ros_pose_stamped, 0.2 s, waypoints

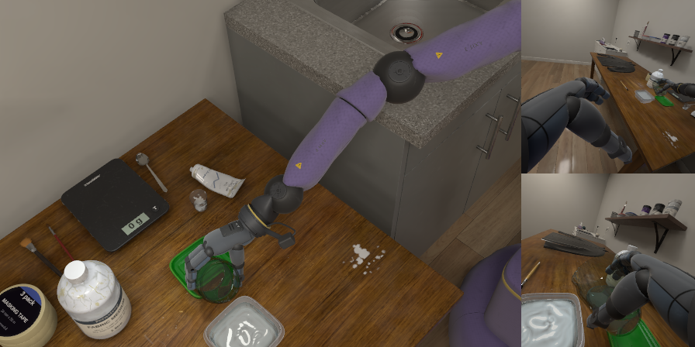R 768 -456 117, 54 16 -83, 76 -52 39, 74, tips 17 -3 106, 26 86 107, 7 86 107. L 474 62 264, 2 -78 -63, -100 -2 0, 83, tips 17 11 104, 26 -92 107, 7 -92 107. Camera 993 39 1078, -37 -50 -78, -73 68 -9
right_pose: {position: {x: 0.7681, y: -0.4561, z: 0.1169}, orientation: {x: 0.823, y: 0.487, z: 0.283, w: 0.072}}
right_gripper: {position: 0.0738}
right_thumb: {thumb_x: 0.0165, thumb_y: -0.0032, thumb_z: 0.1061}
right_index: {index_x: 0.0263, index_y: 0.0862, index_z: 0.1067}
right_middle: {middle_x: 0.0072, middle_y: 0.0862, middle_z: 0.1067}
left_pose: {position: {x: 0.4744, y: 0.0623, z: 0.2636}, orientation: {x: 0.646, y: -0.629, z: 0.308, w: 0.303}}
left_gripper: {position: 0.0826}
left_thumb: {thumb_x: 0.0167, thumb_y: 0.0108, thumb_z: 0.1042}
left_index: {index_x: 0.0263, index_y: -0.0917, index_z: 0.1066}
left_middle: {middle_x: 0.0072, middle_y: -0.0917, middle_z: 0.1066}

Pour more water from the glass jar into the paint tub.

right_pose: {position: {x: 0.7678, y: -0.4563, z: 0.1177}, orientation: {x: 0.823, y: 0.487, z: 0.282, w: 0.072}}
right_gripper: {position: 0.0591}
right_thumb: {thumb_x: 0.0160, thumb_y: 0.0272, thumb_z: 0.1072}
right_index: {index_x: 0.0263, index_y: 0.0560, index_z: 0.1035}
right_middle: {middle_x: 0.0072, middle_y: 0.0680, middle_z: 0.1064}
left_pose: {position: {x: 0.4746, y: 0.0623, z: 0.2635}, orientation: {x: 0.646, y: -0.629, z: 0.309, w: 0.303}}
